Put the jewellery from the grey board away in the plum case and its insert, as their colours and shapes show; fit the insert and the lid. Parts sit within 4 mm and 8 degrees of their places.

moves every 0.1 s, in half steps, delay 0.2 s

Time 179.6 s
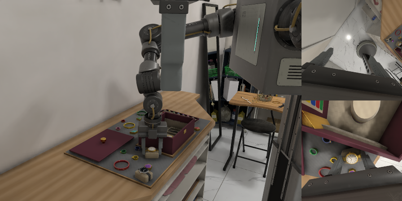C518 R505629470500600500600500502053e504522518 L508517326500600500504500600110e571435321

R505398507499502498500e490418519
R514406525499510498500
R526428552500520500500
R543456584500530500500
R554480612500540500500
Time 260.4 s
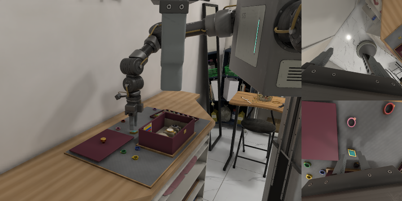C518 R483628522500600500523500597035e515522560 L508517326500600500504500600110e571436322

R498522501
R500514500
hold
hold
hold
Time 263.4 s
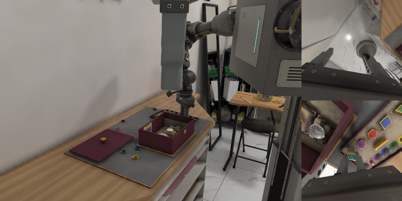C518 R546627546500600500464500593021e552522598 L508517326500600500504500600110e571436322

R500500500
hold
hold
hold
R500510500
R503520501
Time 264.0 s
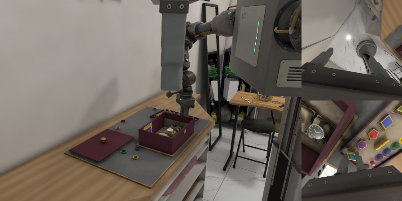C518 R546627546500600500464500593021e552522598 L508517326500600500504500600110e571436322

R503520501
R500514500
R500510500
R500510500
R500508500
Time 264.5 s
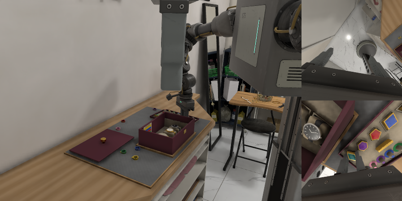C518 R547631546500600500464500593021e552524597 L508517326500600500504500600110e571436322

hold
R500502500
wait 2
R500502500500500500510
R500502500500500500505
hold
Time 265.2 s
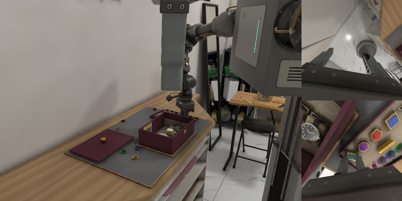C518 R547632546500600500464500593021e552525597 L508517326500600500504500600110e571436322

hold
R502496499
R502488499
R496468501500502500500
R490440502500506500500
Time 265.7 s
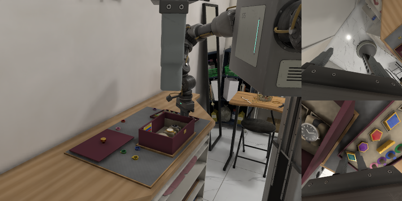C518 R547632546500600500464500593026e552525597 L508517326500600500504500600110e571436322

R471416503500520500500
R443400507500540500500e486432503
R414398511500560500500e477424496
R396402514502574499500e469424491
R384420515501582497500
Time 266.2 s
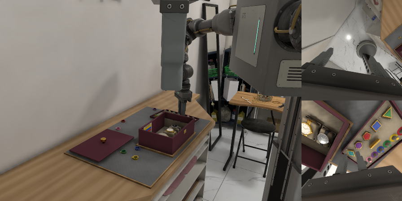C518 R541616547500600500478500597026e552515599 L508517326500600500504500600110e571436322

R382448515499584498500
R379474514500586500500
R382494515500584500500
R384514515500582500500
R382538515500584500500e438520451
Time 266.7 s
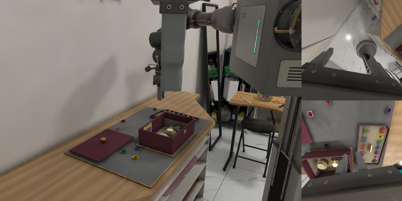C518 R510599551500600500552500586026e541503593 L508517326500600500504500600110e571436322

R382564515503584501500
R382588515503584501500
R390598514501578502500
R402596514501570502500
R425580512501554502500
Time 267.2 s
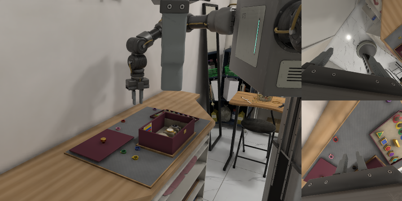C518 R480613554501600500596499529026e524514577 L508517326500600500504500600110e571436322

R455552505501532502500
R480524503503514501500
R494508502
R501502502501502502500
R501502502501500502500
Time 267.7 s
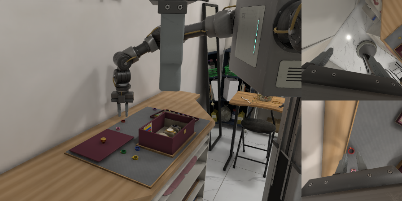C518 R467627556501600499600499497026e518524565 L508517326500600500504500600110e571436322

hold
hold
hold
hold
hold
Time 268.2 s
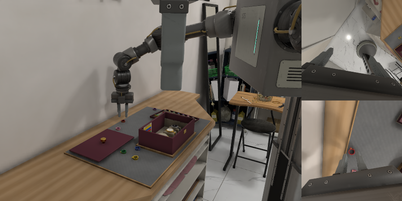C518 R467627556500600500600500496026e518525565 L508517326500600500504500600110e571436322

R500498500500500500511
hold
R500500500
hold
hold
R500506500
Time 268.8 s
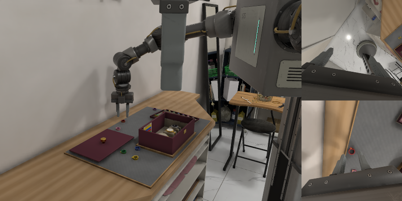C518 R467627556500600500600500496037e518524565 L508517326500600500504500600110e571436322

R500512500
R501524502
R500532500
R502530499
R500520500
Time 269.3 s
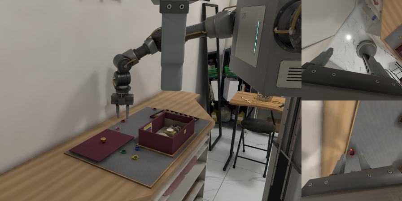C518 R467631556500600500600500496037e517528563 L508517326500600500504500600110e571436322

hold
R500504500
hold
hold
R500500500500500500463
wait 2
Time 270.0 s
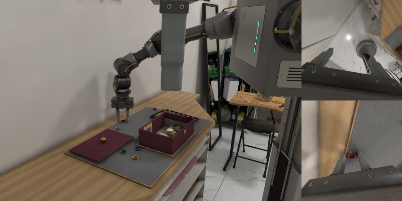C518 R467634556500600500600500496037e517530561 L508517326500600500504500600110e571436322

hold
R503498501
R508488503500498500500
R520476512500494500500
R547460529500484500500
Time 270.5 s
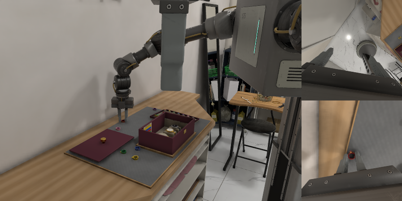C518 R467634556500600500600500496021e518529562 L508517326500600500504500600110e571436322

R578450547500472500500e559444599
R605460562498464501500e579446611
R621480569497458499500
R629496573499456498500
R626498572499456498500
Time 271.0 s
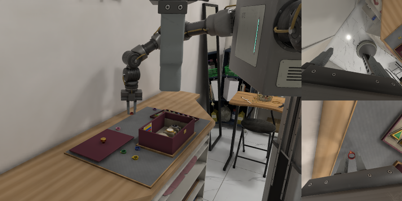C518 R481625565499600501599501513021e528519580 L508517326500600500504500600110e571436322

R625500570500458500500
R621500569500458500500
R607500562500464500500
R585500549500472500500e572484532
R552508529499482498500
